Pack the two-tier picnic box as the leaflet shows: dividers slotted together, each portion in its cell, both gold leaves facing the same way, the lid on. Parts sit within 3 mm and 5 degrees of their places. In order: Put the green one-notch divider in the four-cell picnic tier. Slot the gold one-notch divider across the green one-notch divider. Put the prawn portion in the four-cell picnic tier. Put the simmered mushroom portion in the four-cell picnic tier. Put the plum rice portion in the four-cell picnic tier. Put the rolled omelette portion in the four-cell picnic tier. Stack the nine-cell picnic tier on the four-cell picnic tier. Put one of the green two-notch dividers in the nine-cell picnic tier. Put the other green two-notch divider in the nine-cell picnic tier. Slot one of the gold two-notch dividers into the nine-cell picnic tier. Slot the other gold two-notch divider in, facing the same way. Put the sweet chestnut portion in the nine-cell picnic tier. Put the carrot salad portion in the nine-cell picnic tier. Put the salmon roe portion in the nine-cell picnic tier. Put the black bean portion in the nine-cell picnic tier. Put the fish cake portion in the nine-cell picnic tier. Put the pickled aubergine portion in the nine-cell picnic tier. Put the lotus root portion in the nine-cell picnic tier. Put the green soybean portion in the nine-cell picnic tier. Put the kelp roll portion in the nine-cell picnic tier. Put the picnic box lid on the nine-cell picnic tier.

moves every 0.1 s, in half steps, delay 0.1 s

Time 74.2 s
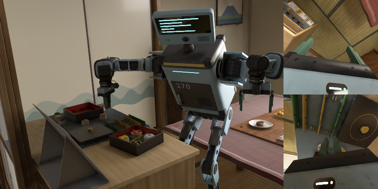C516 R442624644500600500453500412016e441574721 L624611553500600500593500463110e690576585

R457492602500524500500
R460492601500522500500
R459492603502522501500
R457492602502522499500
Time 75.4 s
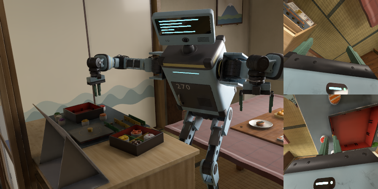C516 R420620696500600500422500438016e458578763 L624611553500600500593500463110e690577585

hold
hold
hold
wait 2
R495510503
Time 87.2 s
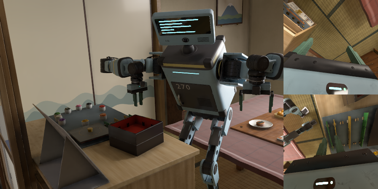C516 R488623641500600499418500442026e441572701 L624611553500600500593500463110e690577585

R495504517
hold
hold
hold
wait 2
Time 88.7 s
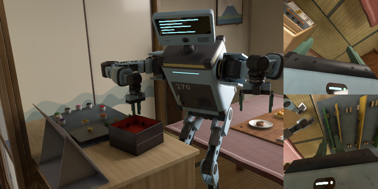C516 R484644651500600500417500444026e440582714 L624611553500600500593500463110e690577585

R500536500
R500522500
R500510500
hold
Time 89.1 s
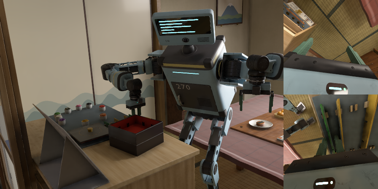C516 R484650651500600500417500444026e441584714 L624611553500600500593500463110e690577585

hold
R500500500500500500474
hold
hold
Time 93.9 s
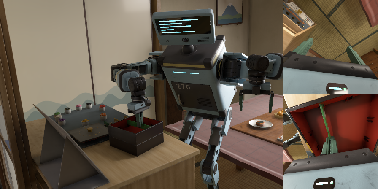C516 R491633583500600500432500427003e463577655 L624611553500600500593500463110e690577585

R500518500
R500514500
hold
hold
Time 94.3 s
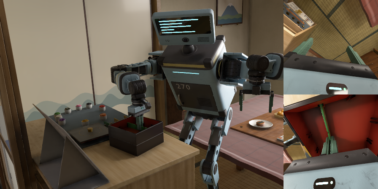C516 R491636583500600500432500427003e463579655 L624611553500600500593500463110e690577585

hold
R500500500
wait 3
R500500500500500500515
R500500500500500500511
hold
hold
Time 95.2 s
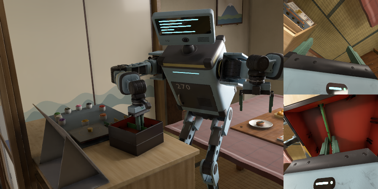C516 R491636583500600500432500427014e463579655 L624611553500600500593500463110e690577585

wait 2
R500490500
R498474499
R498446499
R497424503
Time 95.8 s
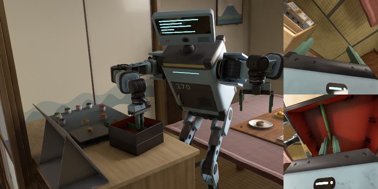C516 R491634583500600500432500427014e463578655 L624611553500600500593500463110e690577585

R483418516500502500500
R462432533500506500512
R441466554501510498500
R428498567502512499500
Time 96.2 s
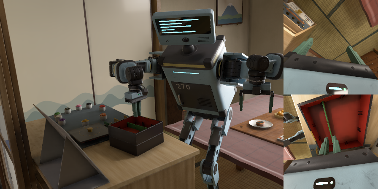C516 R486617588500600499430499429026e457569663 L624611553500600500593500463110e690577585

R422516572502512501500
R422518572500512500500
R422518572500512500500
R422518572502512501500e466502584
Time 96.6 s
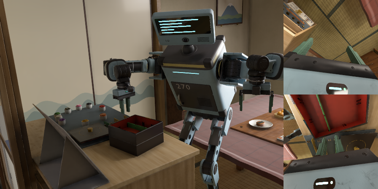C516 R469620603500600499423500436026e447572680 L624611553500600500593500463110e690577585

R428518565502512501500e473502576
R436516557500510500500 Le498504499
R455512544502506501500
R473500524500504500500
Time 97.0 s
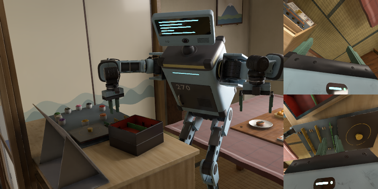C516 R454623617500600500418500442026e442572694 L624611553500600500593500463110e690577585

R489508511
hold
hold
R500498500
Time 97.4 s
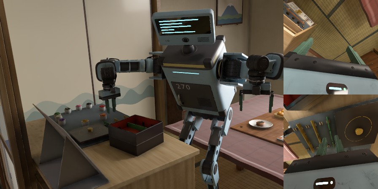C516 R452624619500600500418500443026e442573696 L624611553500600500593500463110e690577585

hold
hold
hold
R497510503
R495524509
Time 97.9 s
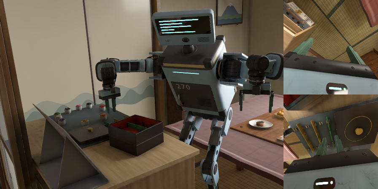C516 R451624619500600500418500443026e442573696 L624611553500600500593500463110e690577585

R493544519
R489562526
R486574527
R489572526
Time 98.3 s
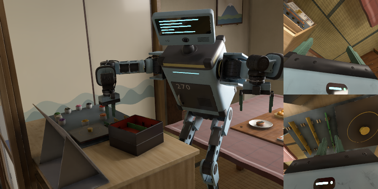C516 R449637624500600500418500443026e441579701 L624611553500600500593500463110e690577585

R493562517
R498550506
R500536500
R500522500
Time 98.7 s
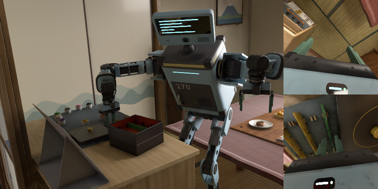C516 R448648626500600500418500443026e441583703 L624611553500600500593500463110e690577585

R500510500
hold
hold
R500500500500500500474
hold
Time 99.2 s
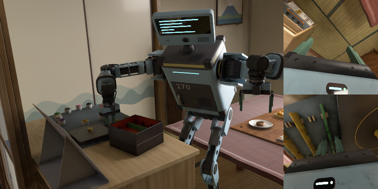C516 R448649626500600500418500443026e441584703 L624611553500600500593500463110e690577585

hold
hold
hold
hold
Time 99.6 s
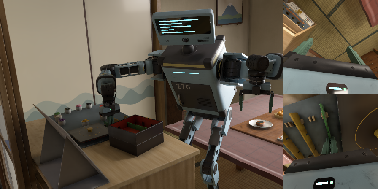C516 R448649626500600500418500443003e441584703 L624611553500600500593500463110e690577585

R500486500
R500470500
R501442498
R501420496
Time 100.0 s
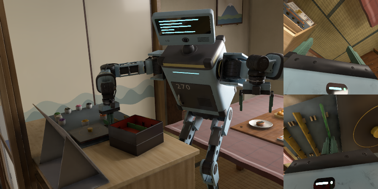C516 R448643626500600500418500443003e441582703 L624611553500600500593500463110e690577585

R509406484
R519408468
R532424445e512460441
R544448425 Le500500500
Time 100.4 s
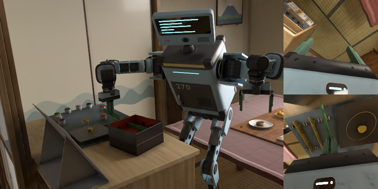C516 R452624619500600500418500443003e442574696 L624611553500600500593500463110e690576585

R551474412
R554494409
R553496405e541490405
R555502407e548490408
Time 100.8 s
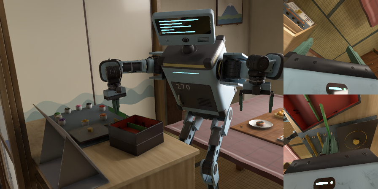C516 R464620600500600501418501443003e449572675 L624611553500600500593500463110e690577585

R555500407 Le500500500
R555500405
R553506413
R547496422
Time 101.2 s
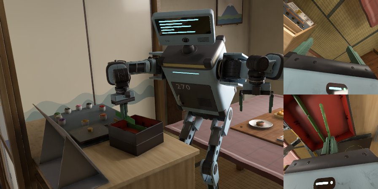C516 R476620580500600501418501443003e463572656 L624611553500600500593500463110e690577585

R532500445
R518502466
R508502486
hold
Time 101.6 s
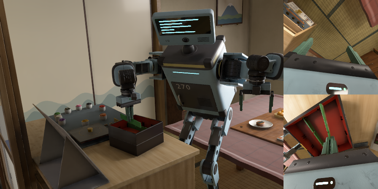C516 R481620571500600500418500443003e471572648 L624611553500600500593500463110e690577585

hold
R498500499
hold
hold
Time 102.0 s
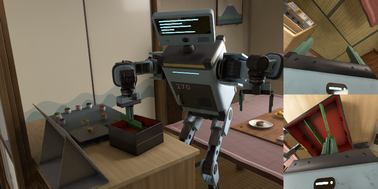C516 R481620571500600500418500443003e471572648 L624611553500600500593500463110e690577585

hold
R500506500
R500512500
R500516500
R500518500
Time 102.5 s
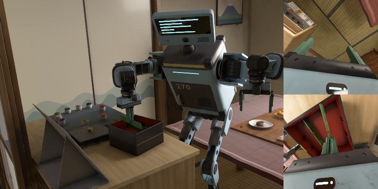C516 R481623571500600500418500443003e471573648 L624611553500600500593500463110e690577585

R500518500500492500500
R500518500500484500500
R500520500500476500500
R500520500500472500500
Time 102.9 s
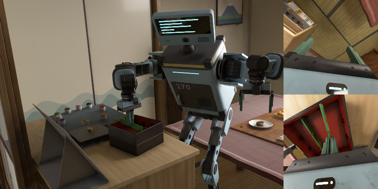C516 R481626571500600500422500437003e470575648 L624611553500600500593500463110e690577585

R500520500500478500500
R500518500500488500500
R500520500
R500524500
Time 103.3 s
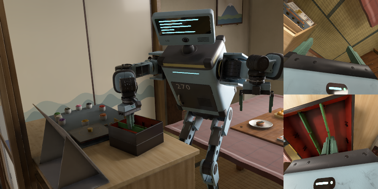C516 R480630571500600500432500427003e470577648 L624611553500600500593500463110e690577585

R500524500
R500522500
R500518500
R500514500
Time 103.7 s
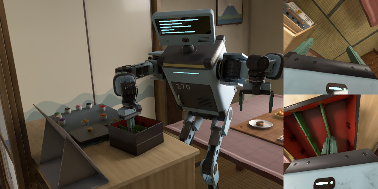C516 R481635571500600500432500427003e470579648 L624611553500600500593500463110e690577585

hold
hold
R500500500
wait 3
R500500500500500500514
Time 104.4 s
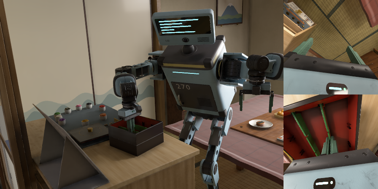C516 R481636571500600500432500427003e470580648 L624611553500600500593500463110e690577585

R500500500500500500511
hold
hold
hold
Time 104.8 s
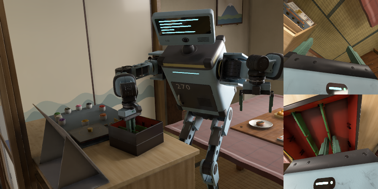C516 R481636571500600500432500427014e470580648 L624611553500600500593500463110e690577585

hold
R500490500
R500476500
R501450498
R498428499
R497412510
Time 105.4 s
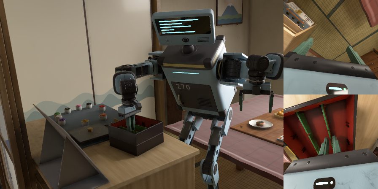C516 R481630571500600500432500427014e470577648 L624611553500600500593500463110e690577585

R493414527500502500512
R484446558500506500500
R476486587500510500500
R474512601501512498500
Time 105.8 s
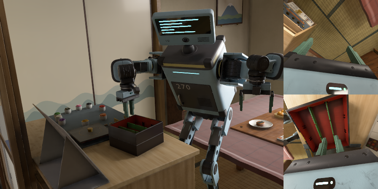C516 R478614580500600500430499429026e461569658 L624611553500600500593500463110e690577585

R474520601501512498500
R474522601502510501500
R476522601502510501500
R476522601502512499500
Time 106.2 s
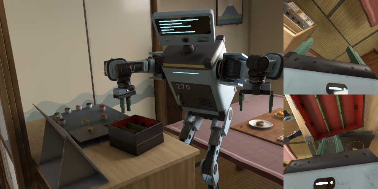C516 R473618602499600499424499435026e448572678 L624611553500600500593500463110e690577585

R474522601501512498500
R476522593501510498500e472508594
R480518580502508501500
R486512556502506501500
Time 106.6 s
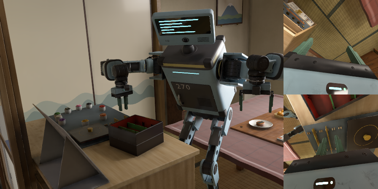C516 R468622623500600499419500441026e442574698 L624611553500600500593500463110e690577585

R493508533
R496504515501502498500
hold
R500500500
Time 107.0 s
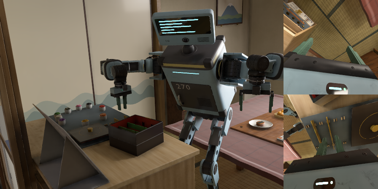C516 R466624629500600500418500443026e441575703 L624611553500600500593500463110e690577585

hold
hold
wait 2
R499510504
R495524509
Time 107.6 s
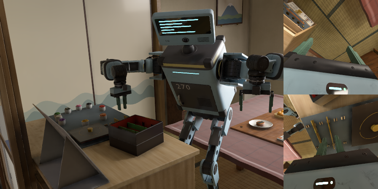C516 R466624629500600500418500443026e441576703 L624611553500600500593500463110e690577585

R491544516
R489562524
R488574528
R489574526
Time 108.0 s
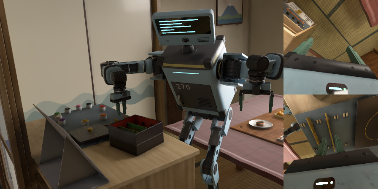C516 R464637634500600500418500443026e440581708 L624611553500600500593500463110e690577585

R493564517e501516513
R496552507e501512504
R500536500
R500522500
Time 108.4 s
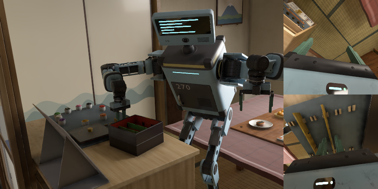C516 R463648636500600500418500443026e441584710 L624611553500600500593500463110e690577585

R500510500
hold
hold
R500500500500500500474
hold
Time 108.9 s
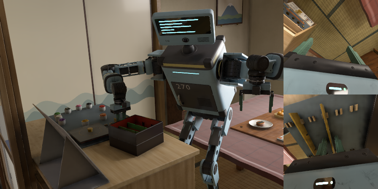C516 R463650636500600500418500443026e441585710 L624611553500600500593500463110e690577585

hold
hold
hold
hold
R500486500
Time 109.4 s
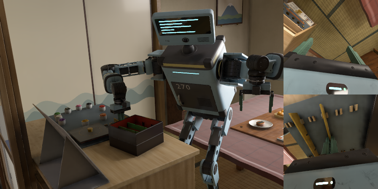C516 R463650636500600500418500443003e441585710 L624611553500600500593500463110e690577585

R500470500
R501444498
R501422496502502501500
R502410494502514501500
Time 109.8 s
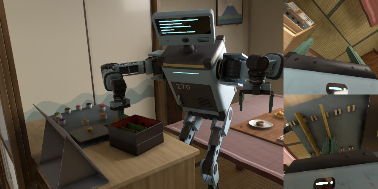C516 R463641636500600500418500443003e440581710 L624611553500600500593500463110e690577585

R505412489500528500500
R510428478500534500500e502468471
R518444464500536500500e504468455 Le500500500
R528468445502538501500
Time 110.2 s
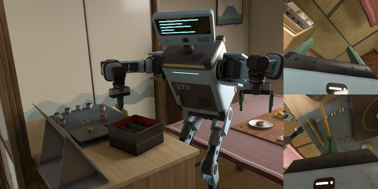C516 R464624632500600500408500461003e441575704 L624612553500600500593500463110e690578585

R534484430500538500500
R539500426500538500500
R540500422499538502500
R540500422499538502500
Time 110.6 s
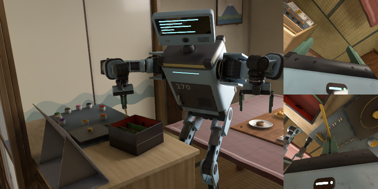C516 R472620617500600500401501490003e445573687 L624611553500600500593500463110e690577585

R540500424499536502500
R540500422498536499500
R538502421498538499500e539492428
R538500421499538502500 Le500500500
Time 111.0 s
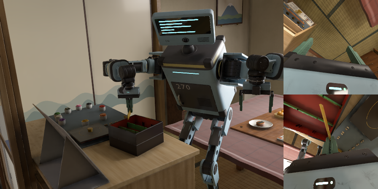C516 R481620600501600500402501518003e452572670 L624611553500600500593500463110e690578585

R540498424499536502500
R536498429498534501500
R531504440500528500500
R522500458500520500500
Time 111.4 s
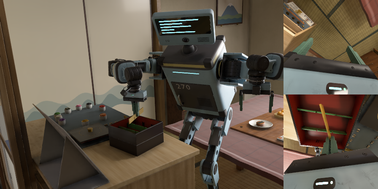C516 R488620586500600500409500541003e461571658 L624611553500600500593500463110e690577585

R513500475498512499500
R505500489498506499500
hold
R500500500
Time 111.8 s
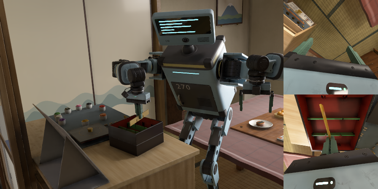C516 R492620580500600500414500550003e466571653 L624611553500600500593500463110e690577585

hold
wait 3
R499502487
R499504475
R499508465
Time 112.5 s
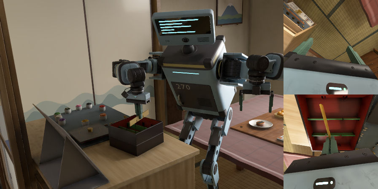C516 R491621578500600500414500550003e468571650 L624611553500600500593500463110e690577585

R499508465
R501508475
R501510490
R499516498499504502500
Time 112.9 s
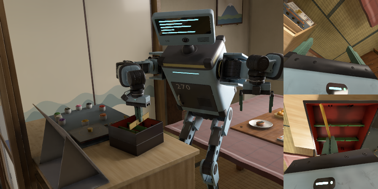C516 R491622572500600500414500550003e472572647 L624611553500600500593500463110e690577585

R500520500500512500500
R500524500500522500500
R500524500500528500500
R500520500500524500500
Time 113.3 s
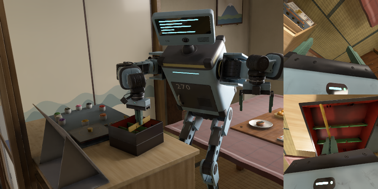C516 R491626572500600500419500558003e472574647 L624611553500600500593500463110e690577585

R500518500500516500500
R500522500
R500526500
R500524500
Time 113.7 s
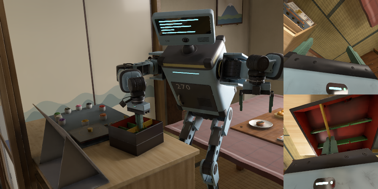C516 R491632572500600500427500568003e472577647 L624611553500600500593500463110e690577585

R500522500
R500518500
R500516500
hold
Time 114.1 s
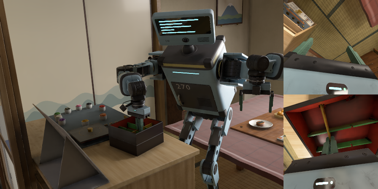C516 R491636572500600500427500568003e472579647 L624611553500600500593500463110e690577585

hold
hold
R500504500500500500515
R500504500500500500511
hold
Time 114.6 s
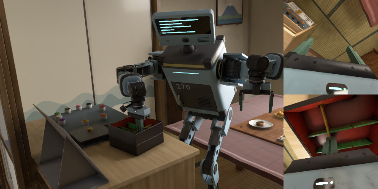C516 R491637572500600500427500568014e472579647 L624611553500600500593500463110e690577585

hold
hold
hold
R500486500
R500470500
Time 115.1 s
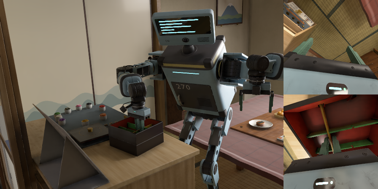C516 R491637572500600500427500568014e472579647 L624611553500600500593500463110e690577585

R500444500
R499428502
R496426515500492500500
R495440532500484500512
